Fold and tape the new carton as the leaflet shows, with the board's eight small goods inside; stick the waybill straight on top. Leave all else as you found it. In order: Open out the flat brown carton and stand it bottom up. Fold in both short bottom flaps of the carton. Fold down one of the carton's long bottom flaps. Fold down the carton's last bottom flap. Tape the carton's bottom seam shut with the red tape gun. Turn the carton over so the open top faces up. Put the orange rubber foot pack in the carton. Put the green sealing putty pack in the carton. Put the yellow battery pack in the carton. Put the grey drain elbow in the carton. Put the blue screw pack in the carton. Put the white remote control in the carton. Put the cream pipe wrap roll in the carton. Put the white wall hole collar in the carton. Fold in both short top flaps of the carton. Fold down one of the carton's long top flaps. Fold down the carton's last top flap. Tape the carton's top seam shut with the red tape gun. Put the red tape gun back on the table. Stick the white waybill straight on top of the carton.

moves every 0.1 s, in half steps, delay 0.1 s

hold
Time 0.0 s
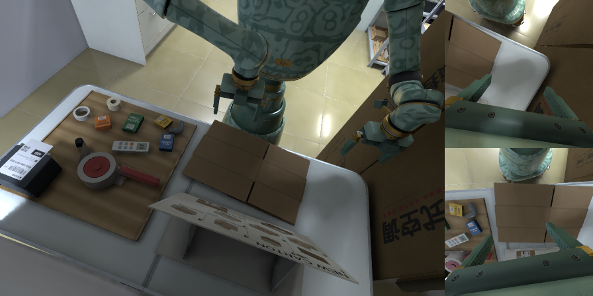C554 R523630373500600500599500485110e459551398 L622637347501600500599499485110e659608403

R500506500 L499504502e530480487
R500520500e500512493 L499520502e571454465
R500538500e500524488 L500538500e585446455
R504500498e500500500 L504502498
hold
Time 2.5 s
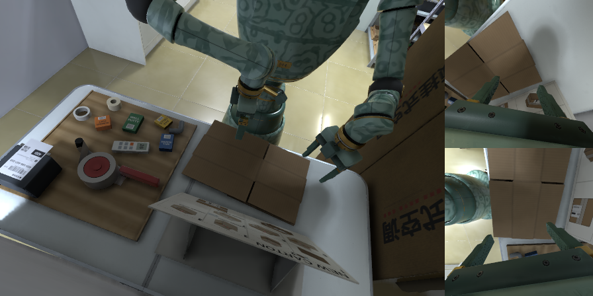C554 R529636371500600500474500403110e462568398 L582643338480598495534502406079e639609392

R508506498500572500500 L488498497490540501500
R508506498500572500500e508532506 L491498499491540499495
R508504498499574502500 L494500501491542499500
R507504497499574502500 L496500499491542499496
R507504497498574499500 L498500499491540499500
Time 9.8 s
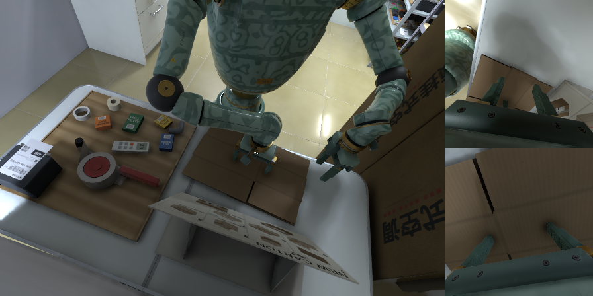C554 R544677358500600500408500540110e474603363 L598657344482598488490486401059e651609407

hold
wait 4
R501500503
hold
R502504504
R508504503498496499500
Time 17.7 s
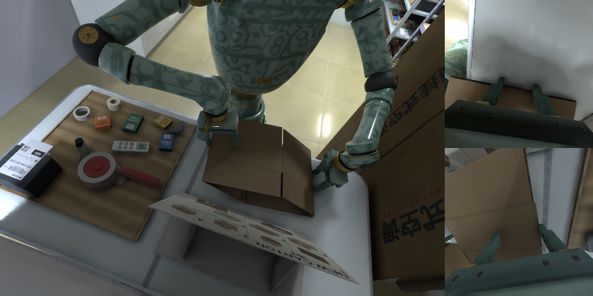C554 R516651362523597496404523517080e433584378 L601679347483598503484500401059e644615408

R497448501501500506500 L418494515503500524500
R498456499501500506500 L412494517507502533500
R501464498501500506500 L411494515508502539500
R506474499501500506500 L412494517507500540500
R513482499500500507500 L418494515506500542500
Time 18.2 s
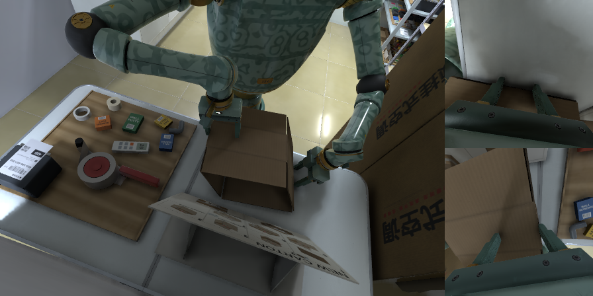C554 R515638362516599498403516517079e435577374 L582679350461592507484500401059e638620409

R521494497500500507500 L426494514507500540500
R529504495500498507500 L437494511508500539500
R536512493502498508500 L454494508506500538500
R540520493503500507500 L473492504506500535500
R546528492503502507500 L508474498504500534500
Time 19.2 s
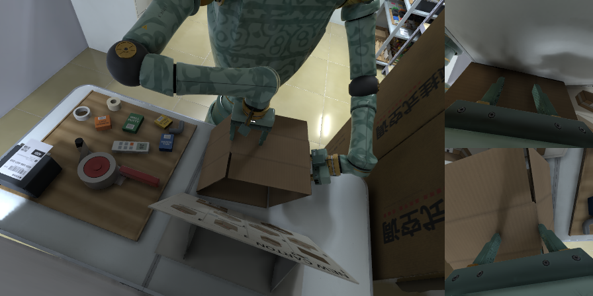C554 R536643358504600499402504517079e462583358 L579668350415551514484500401059e638622412

R529534495 L538472494505500518500
R520520499 L521482497502500511500
R502490501499500494500 L510492499
R483460503498500489500
R457436507499500483500 L499500502
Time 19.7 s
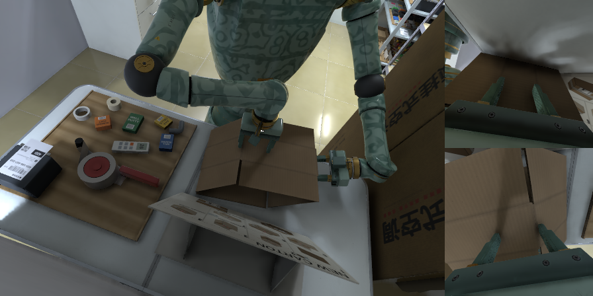C554 R540647358507600499402507517079e462585358 L586663349410540515483500401059e640620410

R434426514501500477500 L496498502
R410430517505500470500 L489494505501500503500
R393442520510502466496 L482488505502500508500
R379462523519504460500 L472480506502500511500
R370478522528504454483 L467476507503500514500
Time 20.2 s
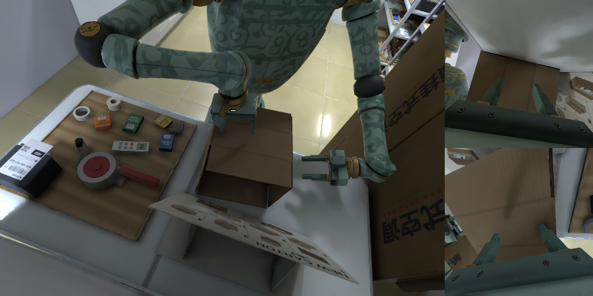C554 R519630361531595503406530519075e427577382 L584661350408537515483500401059e639621411

R365494519531508449500 L466474508503500514500
R370508515530514448486 L466474508503500514500
R386524513522518448500 L467474510503500514500
R406536512513520448495 L467474507502500516500
R433542511495520449500 L467474507502500516500
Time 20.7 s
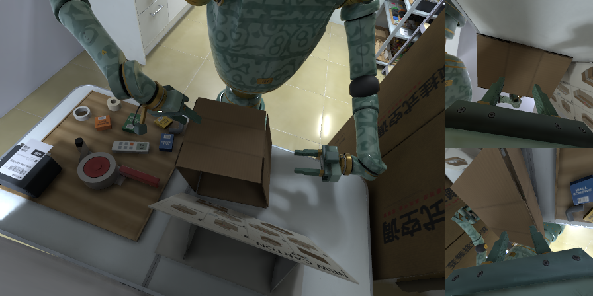C554 R486632365571569518431561539041e413562412 L575654352404525516483500401059e636624412

R458544509478520450500 L467476507503500514500
R481540507465520451500 L473478508504500512500
R492536504459518454500 L480482506502500511500
R501534503455514456500 L489490502
R504530501454510460500
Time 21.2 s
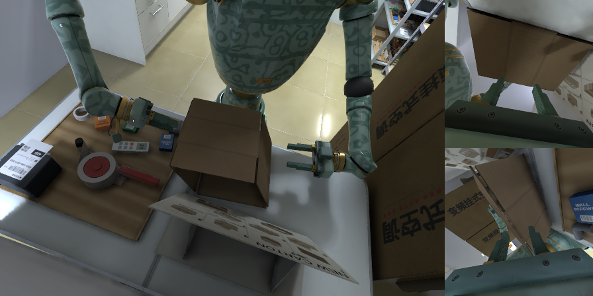C554 R478643367595532493472592528041e413568410 L568649353402514517483500401059e633625413

R509524501462508467500
R508518503470504473500
R508512503477502480500
R506508502486500486500e513528480
R502502501493500493500
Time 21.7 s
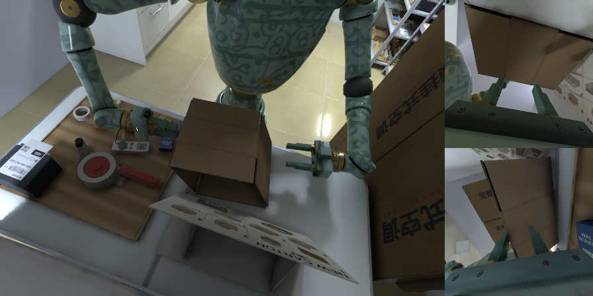C554 R479649368599502483498600502041e417581403 L567649353402513517483500401059e633625413

hold
L499498502
R502500501
R503500499 L499500502
R509500497 L491500503
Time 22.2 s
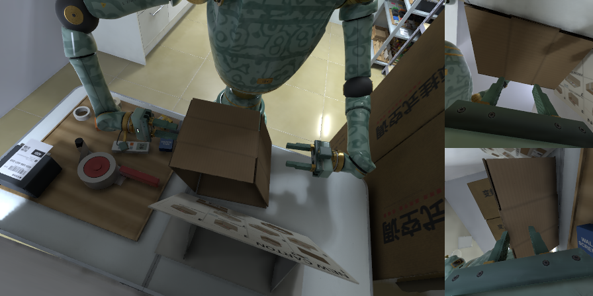C554 R480649368599500483500600500041e417581402 L567649353402513517483500401059e633626413

R520498492500498500500 L478500505500498500500
R532498488500496500500 L463498505500496500500
R540500483500496500500 L455498506500496500500
R543500483500496500500 L455498506500496500500
R539500485 L460500507500496500500
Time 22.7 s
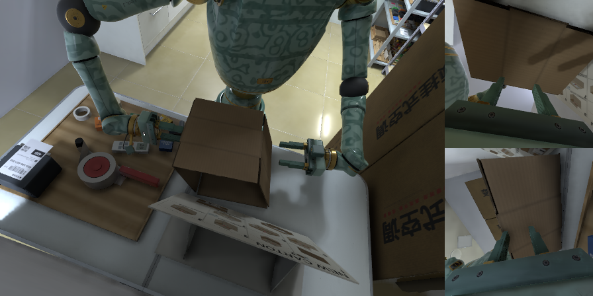C554 R487649365599500486500600500041e419583400 L559649354402513514486500401059e629628415

R530498491 L470500506
R520498494 L478498505
hold
R512502500499498502500
hold
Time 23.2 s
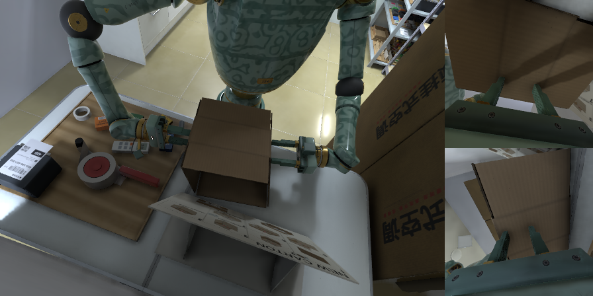C554 R491649363599499486501600500041e420584399 L555649355402514514486501401059e628629416

hold
hold
R511502502
R512492500505498503500 L487490501503498502500
R513478499511500502500 L487476501509498501500
R514462497523502501500 L494458498522498503500
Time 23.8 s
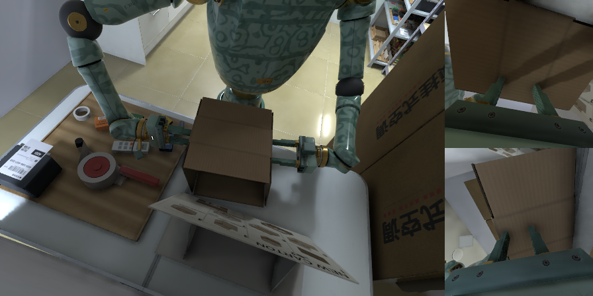C554 R492647362599499486501600503041e419583399 L554647355402514514486503401059e629629416

R514448493535502497500 L503444492538496504500
R519442489551504495500 L508440488553496504500
R522444485562504493500 L509444487564494501500
R523452484569506493500 L510454485571492501500
R524464482574506494500 L513464484577490503500
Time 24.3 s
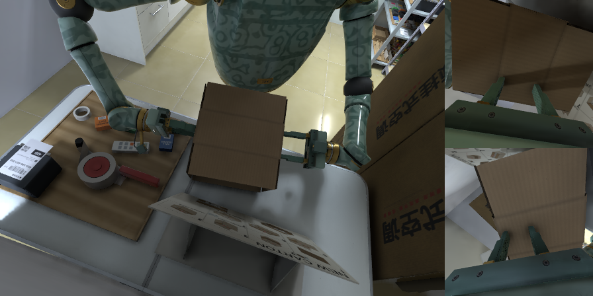C554 R495634359599503483506587548041e415574404 L557634352401504514490549413059e635624412

R525478480577504496500 L514480483578490501500e506502506
R523492479577504496500 L514494483578488499500e496510514
R523508479576504497500 L513510484576486497500e495514518
R524522482573502498500 L513524484573486498500e498512518
R520532484568502499500 L510536488567486496500e499510516
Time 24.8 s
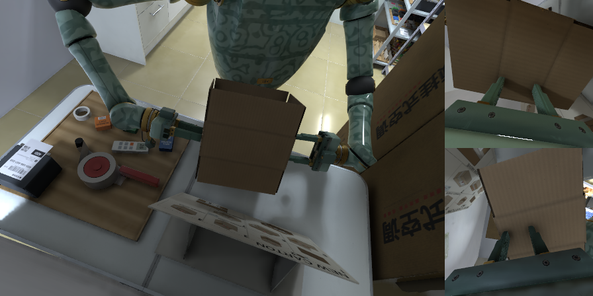C554 R500634354598513485509537592041e416574402 L562634348400497504496593463059e635625415

R515540488560502499500 L507540490560488496500e493512517
R511540495546500499500e518516466 L501542496547490495500e490512515
R507540500533500500500 L496542499534494496500
R506530499519500500500 L494532501519496496500
R506522502 L494522501
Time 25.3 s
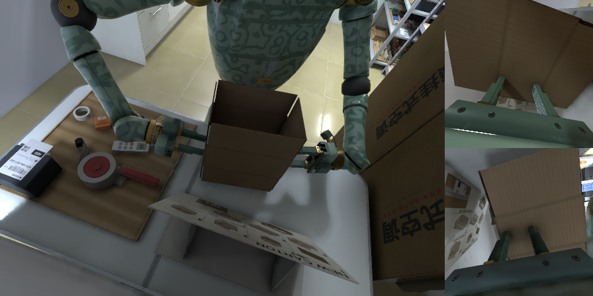C554 R501644352598518490510501600041e420578395 L564643346400499496499600500059e634628417

R506512502 L496514502
R504508501 L496510502
hold
L496504502
hold
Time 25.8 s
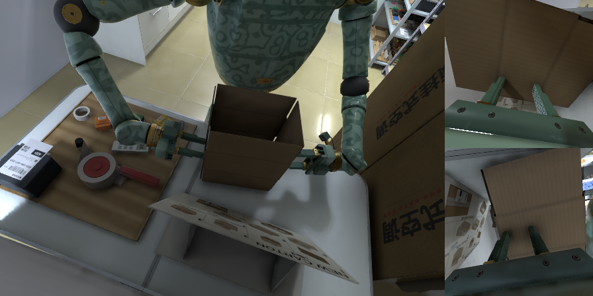C554 R501646352598518491510500600041e421579394 L564646346400499495499600501059e633628417

hold
R495496504 L507498504499502497500
R488492507500500500507 L518488509499504494507
R487478513 L528462523499510487500
R488464518500500500510 L528438540499518480507
R493456522 L524418544498518470500
R496454524498500499509 L513408538498516460507
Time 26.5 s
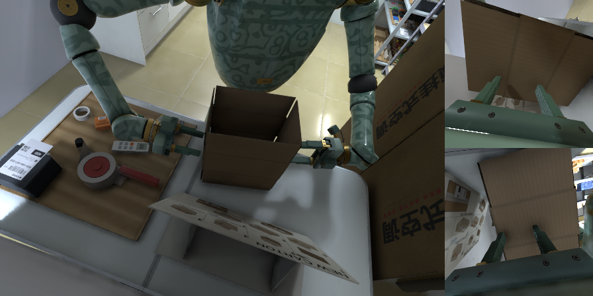C554 R499641355598518491510500600058e417575400 L569637352401510504510599500073e646622419

R496450524 L498406525495510446500
R496448524501500498510 L485414512494506436509
R498448525 L477432506492502432500
R499450523500500500504 L472454506492500432508
R498460518 L467470507492500432500
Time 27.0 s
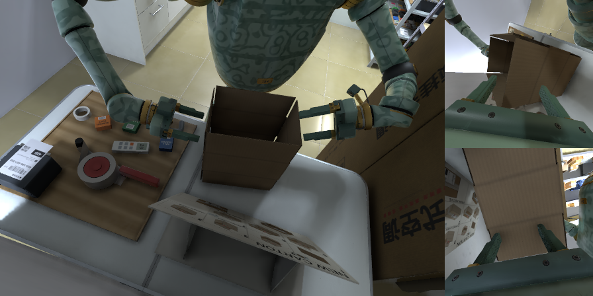C554 R498628361598518490510500599081e413567410 L566616356420560507559580494097e656598403

R498474513 L467480507493500431503
R498486506 L470494509494500426500
L475508512493500423500e411392420
L481522514491500430500e407412438
L487530513493500442500e409432457
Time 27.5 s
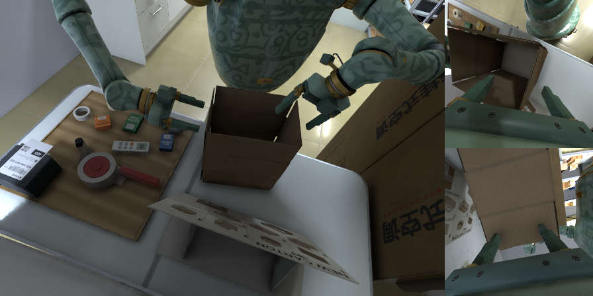C554 R498623363598518490510500599081e412565413 L558614359473596503596527491100e637571381

L493524510496500459500e433456475
L497514508498500474500
L498506506498500489500
hold
hold
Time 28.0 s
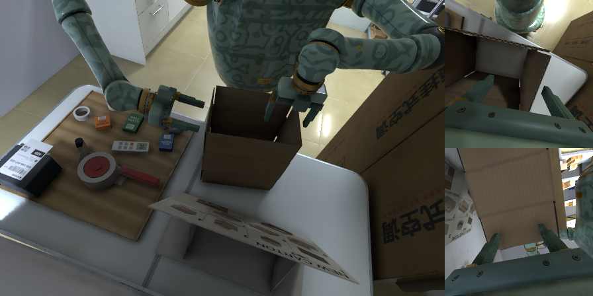C554 R498623363598518490510500600081e412565413 L557619360500600499600500491100e627564377

hold
hold
R508502506500498500500 L488498504500498500500
R518504509500496500500 L476496508500496500500
R524504507 L470494509
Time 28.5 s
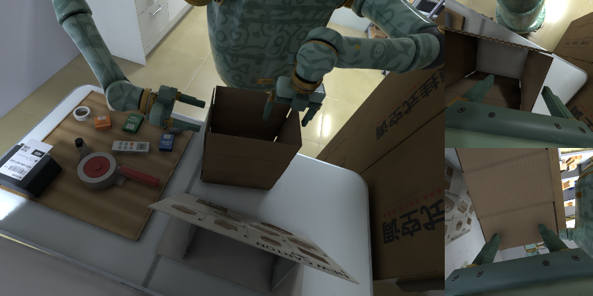C554 R499623364598518492509500600081e412566412 L554619361500600500600500492100e624564377

R529500500501498503500 L470496506
R537502498501498506500 L463500505
R540506498501500506500 L456506505
R540514498499500504500 L453514505
R537522498499500504500 L451520506
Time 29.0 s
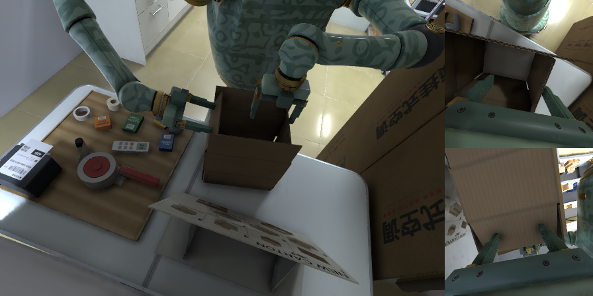C554 R508625363597521492508500600081e414568408 L544620362501600499600499492100e615563375

R533530498499500504500 L453530505
R527532499500500507500 L459538504e464536500
R519532500501498520500 L468544505e473542501
R512528500504498534500 L476544503
R504518501502500540500 L486536503
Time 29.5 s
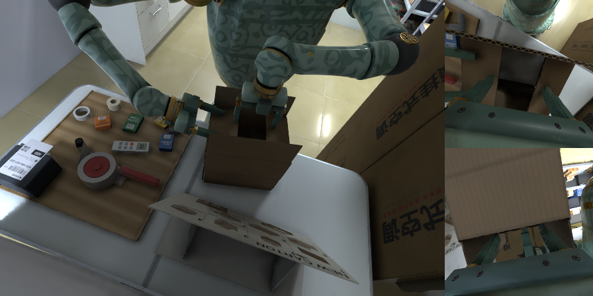C554 R514632363594534494506499600081e415571403 L535629363501600500600499492100e606571375

R500508500502502540500 L493526503
R500504500502502540500 L496522502
R500504500504500541500 L497518501
R498504499504500541500 L500512500
R498504496502502530500e507492478 L500506500
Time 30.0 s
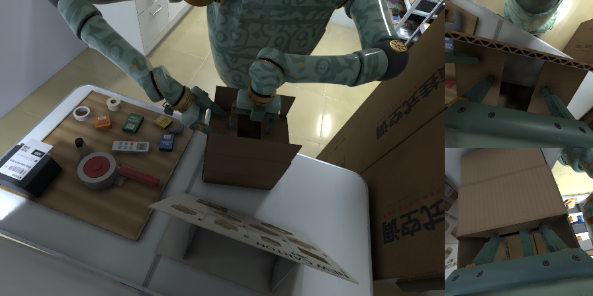C554 R514633363576565495507499600081e416568401 L534634363501600499600499492100e605574376

R498502496500502514500
hold
hold
R498488499499500497460
R495472497499500494460
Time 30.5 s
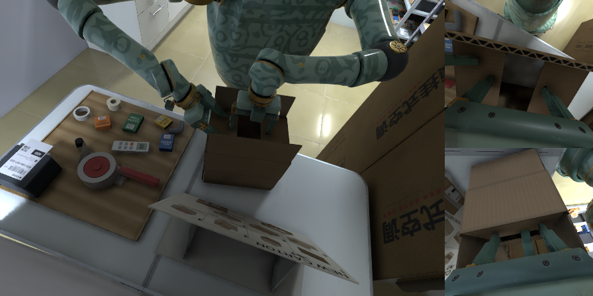C554 R514632363572569495508500600081e416567400 L534635363500600500600500492100e605574376

R490446493498500492460
R490424486498498489460
R497412469499498487460
R505410448500500488500
R515424426500500493500
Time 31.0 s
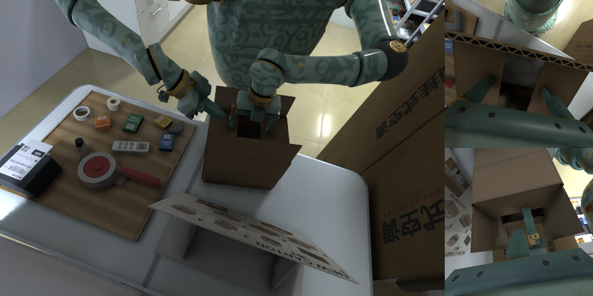C554 R513613356578562494507500600000e415565404 L534635363500600499600500492100e605574376

R523442410
R525466404e537488419
R521488411e535484429
R516516436e530496448
R513538463
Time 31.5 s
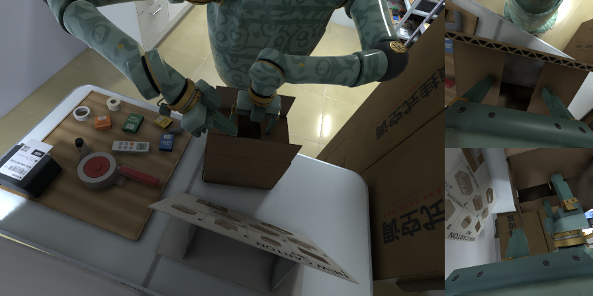C554 R518607334579561495507500600000e423562387 L534635363500600500600500492100e605574375

R510540485
R507530497
R503520509 L500504500
R501516520 L500506500
R501510524 L500508500
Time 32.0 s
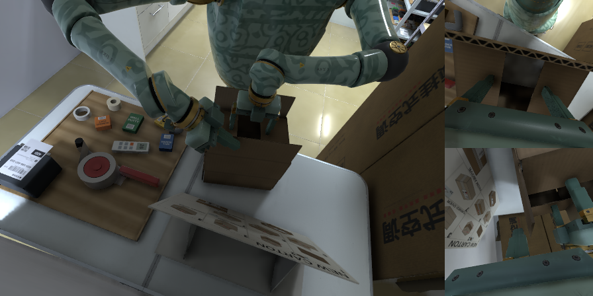C554 R520614334579561494507500600000e424565385 L534635363500600500600500492100e605575376

R502508526 L500510500
R502510526 L500512500
R503514528 L500512500
R502518533 L500510500
R501522534 L500508500
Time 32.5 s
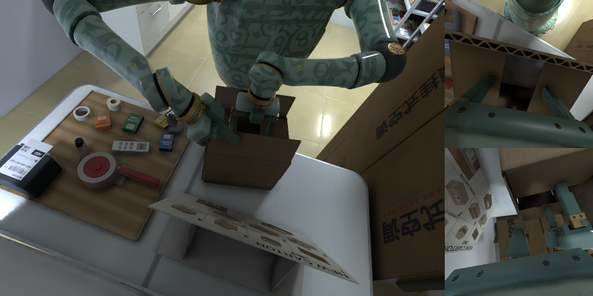C554 R521617341579561494507500600000e422565388 L534637363500600500600500492100e605576376

R502526537
R502532540
R502538540
R503542535
R502546530
